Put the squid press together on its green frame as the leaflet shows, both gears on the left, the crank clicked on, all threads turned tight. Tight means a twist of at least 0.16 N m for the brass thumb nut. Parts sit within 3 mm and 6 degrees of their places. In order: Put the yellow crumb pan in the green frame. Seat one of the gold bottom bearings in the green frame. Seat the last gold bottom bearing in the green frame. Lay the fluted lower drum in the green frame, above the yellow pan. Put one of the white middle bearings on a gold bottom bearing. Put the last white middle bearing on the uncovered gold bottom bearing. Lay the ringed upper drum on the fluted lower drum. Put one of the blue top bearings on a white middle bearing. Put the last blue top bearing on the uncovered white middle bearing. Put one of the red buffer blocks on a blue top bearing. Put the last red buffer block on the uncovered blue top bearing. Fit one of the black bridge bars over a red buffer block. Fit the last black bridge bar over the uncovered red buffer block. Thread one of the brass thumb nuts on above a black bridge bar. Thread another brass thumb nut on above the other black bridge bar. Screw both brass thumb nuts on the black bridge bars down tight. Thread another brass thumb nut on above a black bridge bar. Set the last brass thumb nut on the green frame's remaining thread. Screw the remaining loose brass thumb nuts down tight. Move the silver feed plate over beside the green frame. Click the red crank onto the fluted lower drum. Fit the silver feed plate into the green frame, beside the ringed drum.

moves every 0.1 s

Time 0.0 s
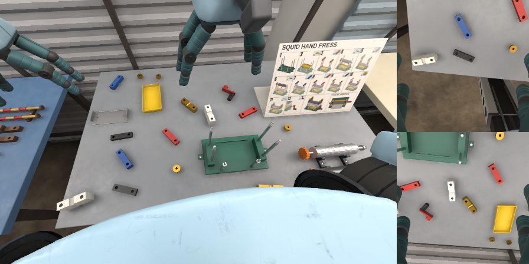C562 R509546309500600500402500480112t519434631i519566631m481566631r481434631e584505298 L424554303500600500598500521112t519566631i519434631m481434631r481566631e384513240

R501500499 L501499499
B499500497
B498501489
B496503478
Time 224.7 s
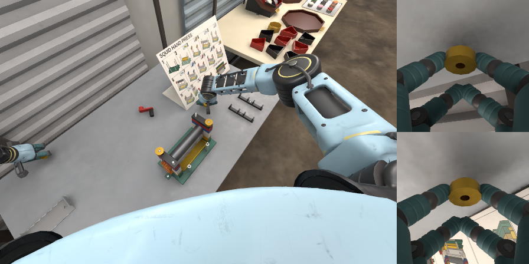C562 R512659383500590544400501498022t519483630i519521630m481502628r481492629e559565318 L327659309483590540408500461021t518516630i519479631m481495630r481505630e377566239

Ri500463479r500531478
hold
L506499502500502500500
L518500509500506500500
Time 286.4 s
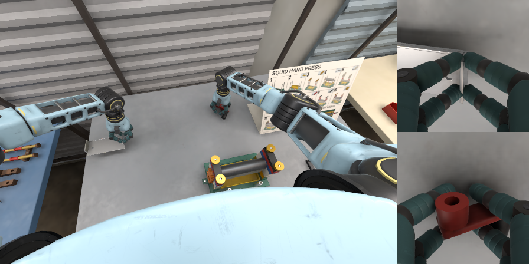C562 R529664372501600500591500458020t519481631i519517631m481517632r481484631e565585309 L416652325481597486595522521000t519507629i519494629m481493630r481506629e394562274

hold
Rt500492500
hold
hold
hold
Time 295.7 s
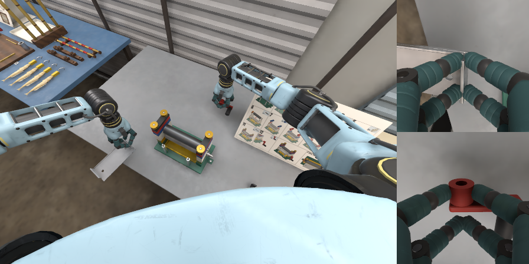C562 R530651372500600500591500458015t519483629i519514629m481505630r481495630e573582309 L426642314494599490553512584000t519508630i519494629m481493629r481506629e385559264

L527477476503429494500e487494480
L533481481500429493500
L538485486498429492500
L543490490495430491500
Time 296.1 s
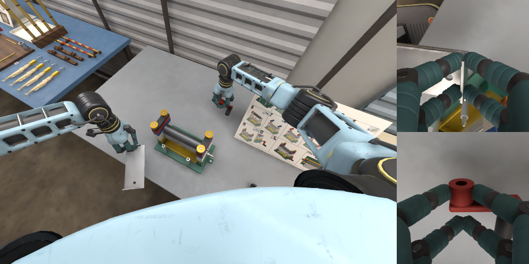C562 R530651372500600500591500458015t519483629i519514629m481505630r481495630e573582309 L435636308506600494488507599000t519508630i519494629m481493629r481506629e382558258

L547494494494432491500
L546498496492440491500
L542501498493450492500
L530501499495468494500
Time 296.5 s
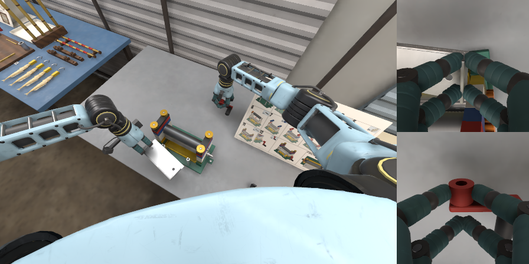C562 R529651372500600500591500458015t519483629i519514629m481505630r481495630e572582309 L451635307520598497422517560000t519508630i519494629m481493629r481506629e383561260

L517500499497483496500
hold
hold
hold
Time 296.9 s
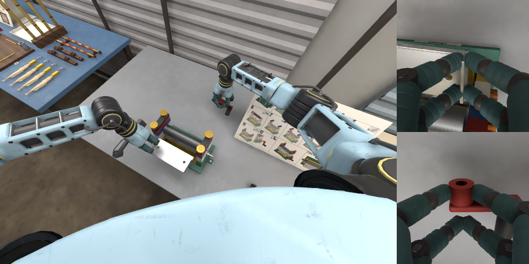C562 R529651372500600500591500458015t519483629i519514629m481505630r481495630e573582309 L455635307523597498414521547000t519508630i519494629m481493629r481506629e384563261

hold
L505501507e506498510
L509503514499499500500
L510505516499498500500
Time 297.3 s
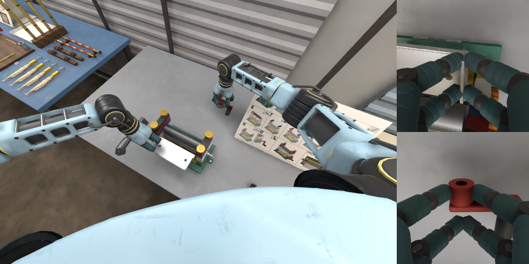C562 R530651372500600500591500458015t519483629i519514629m481505630r481495630e573582309 L456636310523597498414522546000t519508630i519494629m481493629r481506629e386562264

L509506514499498500500
L506507509
L503509504
L501510500500500500500
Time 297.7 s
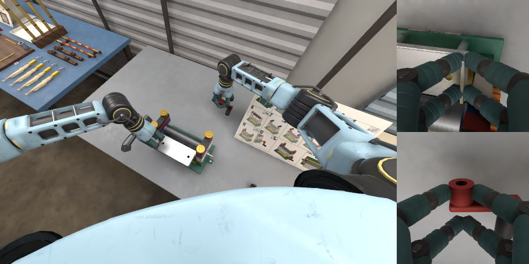C562 R529651372500600500591500458015t519483629i519514629m481505630r481495630e572582309 L458638313523597497413522545000t519508630i519494629m481493629r481506629e389564267

L500510499
L501513499i499540462m499542453r499460462
L501515499t501472483i499539463m499542454r499459462
Lt501471482i499538465m499540456r499458461
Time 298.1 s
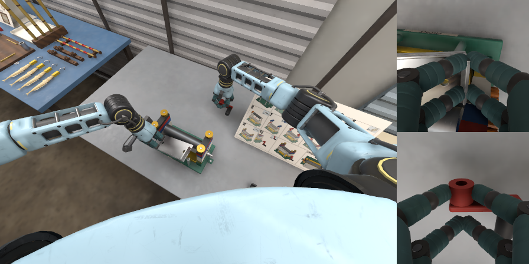C562 R530651372500600500591500458015t519483629i519514629m481505630r481495630e573582310 L458641313523597497413522545000t519510631i519498626m481496627r481509630e389565268

Lt500470480i499535468m499539459r499457460
L502506497t500469480i499534471m499538461r499457460
Ri501466478
hold
Li499533472m499538462r499456459
L502507497
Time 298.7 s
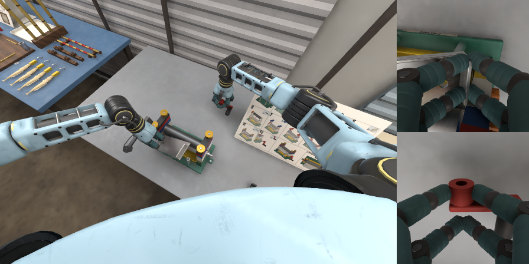C562 R530651372500600500591500458015t519483629i519514629m481505630r481495630e572582310 L458641313523597498414522545000t519510632i519499626m481497626r481509630e389565268

L502511497
L502512497t500466475i500535468m500536468r500457461
L502512498
R501500500
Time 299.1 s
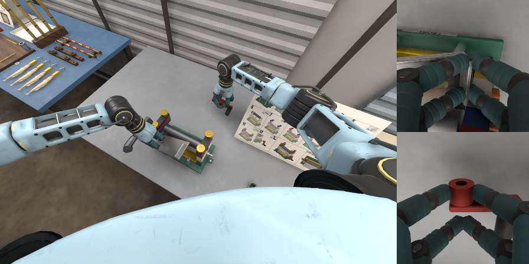C562 R529651372500600501591500458015t519483629i519514629m481505630r481495630e572582310 L458641314524597498414522546000t519511631i519499626m481497626r481509630e389566268

hold
hold
L503500494
L503487490499499502500
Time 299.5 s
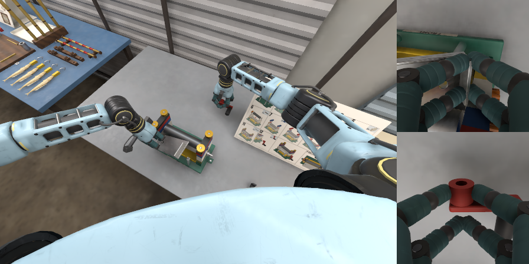C562 R530651372500600500591500458015t519483629i519514629m481505630r481495630e572582310 L458641314524597498414522546000t519511631i519499626m481497626r481509630e389565268

L500468477501499505500
L495453465505499510500r500456459
L482453453508499516500
L474468451511498520500
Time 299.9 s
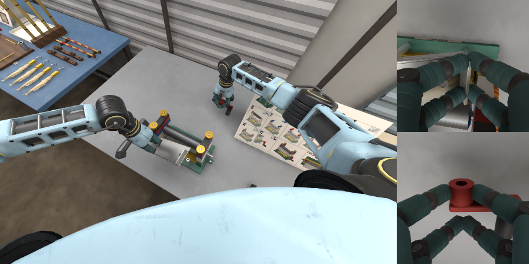C562 R530651372500600500591500457015t519483629i519514629m481505630r481495630e573581309 L456630304515599503412512545000t519510631i519499626m481497626r481509630e384560262

L481497476512498522500
L497523505511498521500e522508530
L512533523509498518500
L520529525507499513500
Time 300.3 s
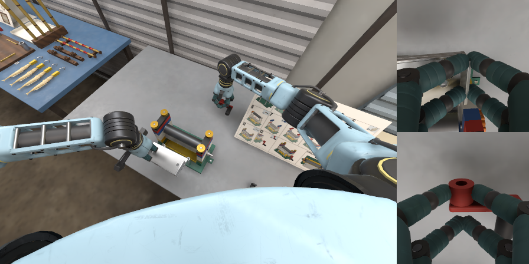C562 R530651372500600500591500458015t519483629i519514629m481505630r481495630e573582310 L452633302492599515411486543000t519510631i519499626m481497626r481509630e388561268

L517517516
L511508506503500503500
hold
hold
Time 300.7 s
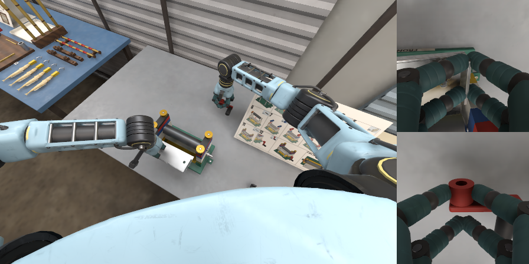C562 R529651372500600500591500458015t519483629i519514629m481505630r481495630e572581309 L456638306485597519412478542000t519510631i519499626m481497626r481509630e394563274

hold
hold
hold
L496485496500499500500
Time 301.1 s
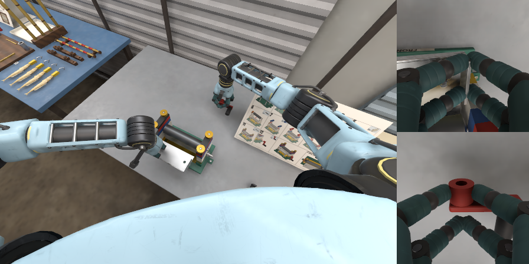C562 R530651372500600500591500458015t519483629i519514629m481505630r481495630e573581309 L456638306485597519412478542000t519510631i519499626m481497626r481509630e394563274

L487473492500498500500
L466471492500494500500t500467476i500535467m500537467r500456460
L443480493499491500500
Rt499521491i501466477 L426495498499487500500e462484447
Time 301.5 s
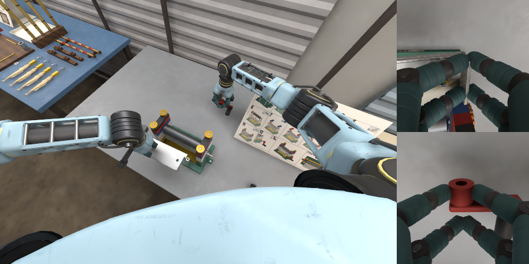C562 R529651372500600500591500458015t519483629i519514629m481505630r481495630e572582309 L447630304484597518410478537000t519510631i519499626m481497627r481509630e387559267

L418510502499485501500
L417521508500483501500
L419529512500482501500
L422535518500481502500
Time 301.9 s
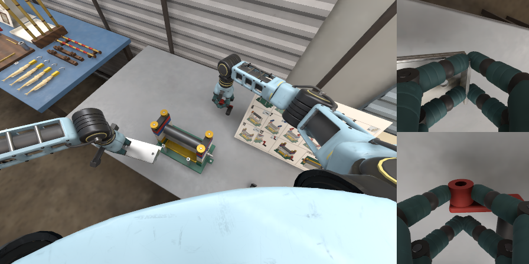C562 R530651372500600500591500458015t518483630i519514629m481505630r481495630e573582309 L425634306481597515405478523000t519510631i519499626m481497627r481509630e378557251

L425539523500480502500
L431543531501481503500
L441544540501482503500e514515528
L469536552502483503500e525518546
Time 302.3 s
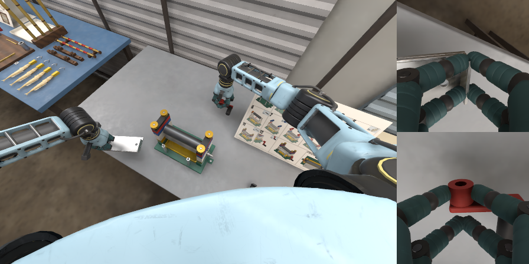C562 R530651372500600500591500458015t518483630i519514629m481505630r481495630e573582309 L398649316476597509403476500000t519510631i519499626m481497627r481509630e379561251

L498524558502485502500e534519555
L523509552502488502500e536515552
L535498539502491502500
L530494523m500537465
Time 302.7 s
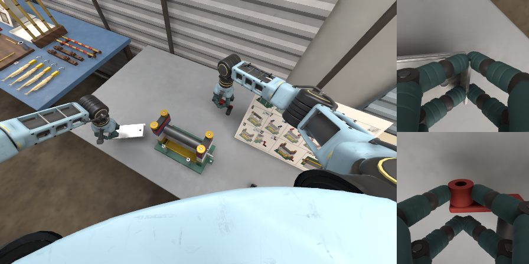C562 R530651372500600500591500458015t518483630i519514629m481505630r481495630e573582309 L399655332472596505405473486000t519510631i519499626m481497627r481509630e389565266

hold
hold
hold
hold
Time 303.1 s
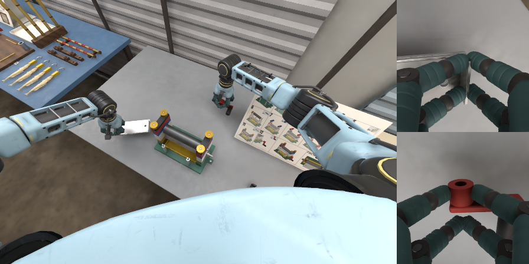C562 R530651372500600500591500458015t518483630i519514629m481505630r481495630e573582309 L404654335471596506405473483000t519510631i519499626m481497627r481509630e392566270

hold
L502506499500500500500
L502513499499500502500
L502518499
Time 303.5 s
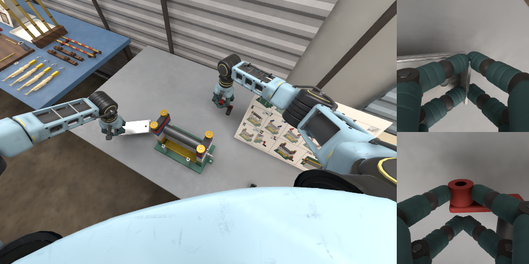C562 R530651372500600500591500458015t518483630i519514629m481505630r481495630e573582309 L404656335471595506405472484000t519510631i519499626m481497627r481509630e393567270

L501520499499500503500
L501518499
L500513499
L501508499
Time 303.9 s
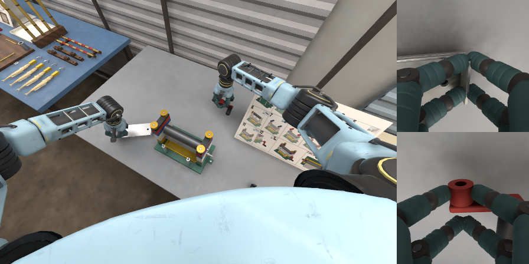C562 R530651372500600500591500458015t518483630i519514629m481505630r481495630e573582309 L404662335468595504406469484000t519510631i519499626m481497627r481509630e396570272

hold
hold
hold
L500500499500500500500t500474484i500529477m500531475r500463472
Lt500490496i500511494m500512493r500486493
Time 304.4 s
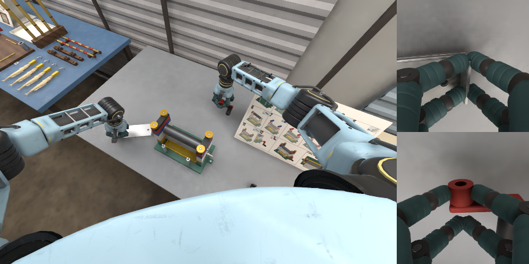C562 R530651372500600500591500458015t518483630i519514629m481505630r481495630e573582309 L404663335468595504406469484000t519510631i519499626m481497627r481509630e396571273

Rt501521490i499466478 Lt500501500i500499500m500499500r500501500
Lt500503500i500497500m500497500r500503500
Lt500504499i500495500m500496500r500504499
Ri499466478 Li500496501r500502499
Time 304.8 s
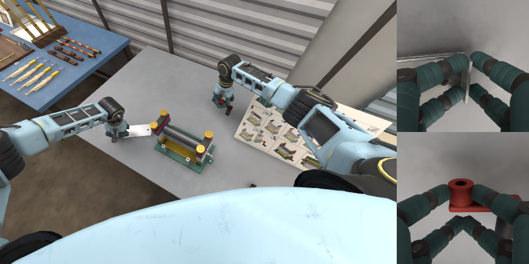C562 R530651372500600500591500458015t519483630i519514629m481505630r481495630e572582309 L404663335468595504406469484001t519514631i519497625m481494627r481513631e396571273

Ri499466478 Li500496501m500498500
Ri499466478 Li500496502m500499500
Ri499466478 L501499499i500495502m500501500
Ri499466478 L502492498m500501500
Ri499466478 L502484498500500499500t500501500i500491504m500497501r500502500
